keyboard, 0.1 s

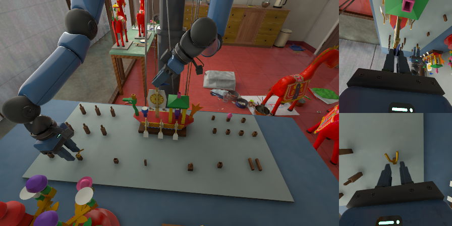R -341 511 300, 21 98 -1, -7 1 -100, 26. L -34 306 485, -62 79 5, -8 -1 -100, 13. Base. Camera 560, 3 69 72, 100 -4 0

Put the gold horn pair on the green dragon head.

R> f1 x19 L> f2 x5
